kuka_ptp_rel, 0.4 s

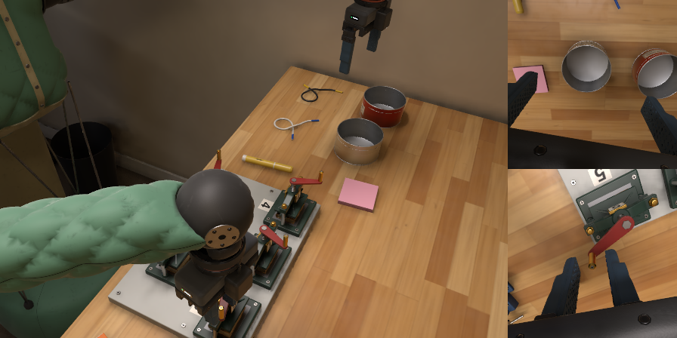R joints 93 31 -90 84 -88 91 -127, 896 -116 151, 0 0 -100, 0 100 0, 28. L joints 132 -17 132 98 50 63 124, 773 478 245, 0 0 -100, 0 100 0, 110. Torso joints 577. Camera 1136 -362 744, -44 58 -69, 79 62 2

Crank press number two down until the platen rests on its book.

R: PTP_REL {A1 1.33, A2 -1.03, A3 1.07, A4 4.15, A5 1.24, A6 1.59, A7 5.28}
L: PTP_REL {A1 -0.03, A2 0.02, A3 0.00, A4 -0.06, A5 -0.01, A6 0.03, A7 0.03}
